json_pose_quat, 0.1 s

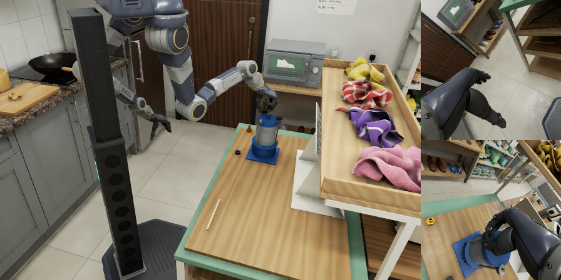R 574 -81 1030, 0 1 -100, 98 -18 0, 19, tips 15 29 124, 24 63 125, 6 63 126, -10 40 59, -21 40 53. L 191 289 797, 0 0 -100, -96 -29 0, 96, tips 15 12 123, 21 -106 124, 4 -106 125, -13 -107 122, -28 -104 102. Base. Camera -230 -1092 1655, 39 75 -53, 89 -45 2
{"right": {"position": [0.574, -0.081, 1.030], "rotation": [0.003, -0.767, -0.642, -0.001], "gripper": 0.019, "thumb": [0.015, 0.029, 0.124], "index": [0.024, 0.063, 0.125], "middle": [0.006, 0.063, 0.126], "ring": [-0.010, 0.040, 0.059], "little": [-0.021, 0.040, 0.053]}, "left": {"position": [0.191, 0.289, 0.797], "rotation": [0.001, 0.805, -0.594, 0.000], "gripper": 0.096, "thumb": [0.015, 0.012, 0.123], "index": [0.021, -0.106, 0.124], "middle": [0.004, -0.106, 0.125], "ring": [-0.013, -0.107, 0.122], "little": [-0.028, -0.104, 0.102]}, "base": [0.000, 0.000, 0.000]}

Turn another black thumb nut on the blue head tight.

{"right": {"rotation": [-0.002, -0.894, -0.448, 0.001], "gripper": 0.004, "thumb": [0.017, 0.044, 0.119], "index": [0.023, 0.055, 0.122], "middle": [0.006, 0.052, 0.121], "ring": [-0.010, 0.041, 0.058], "little": [-0.021, 0.040, 0.052]}, "left": {"rotation": [0.001, 0.805, -0.594, 0.001]}}
